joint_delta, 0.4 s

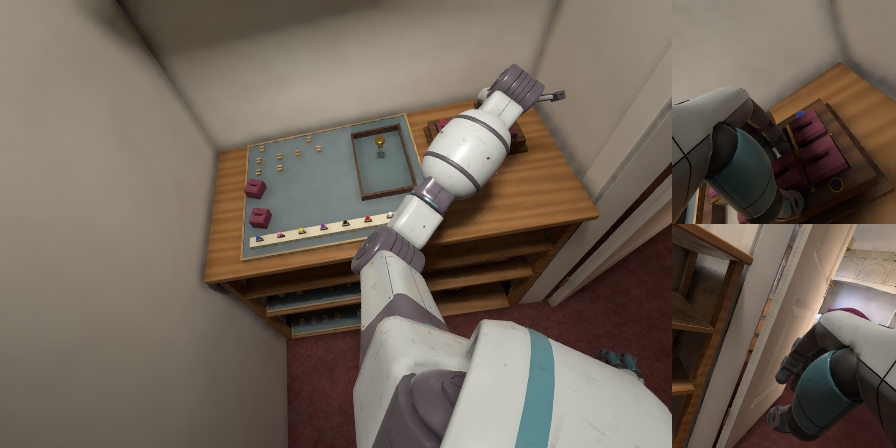R joints 1 28 -43 109 -72 -47 103, 428 -70 623, 56 13 -82, 83 -17 53, 30, tips 21 33 154, 30 83 155, 6 83 154. L joints 55 27 -19 85 7 -84 47, 849 372 863, 2 0 -100, -82 -57 -2, 47, tips 21 -23 153, 30 -90 155, 6 -91 155. Torso joints 493. Base. Camera 61 249 1604, 38 40 -83, 51 -84 -18

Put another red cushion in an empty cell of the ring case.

R500500500500499500500500t500500500i500500500m500500500 L501508508524507478494525t500513500i500489500m500489499 B500500500
